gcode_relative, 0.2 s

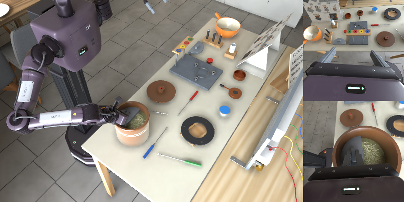R 445 -129 954, 6 71 -71, 100 -8 0, 14. L 264 523 1168, 68 2 -73, -14 -98 -15, 110. Base. Camera 931 -695 1987, -32 53 -78, 86 51 0

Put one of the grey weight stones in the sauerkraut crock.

T1 G91 G1 X0.2 Y-0.1 Z0.0 A0.0 B0.0 C0.0 S31.6
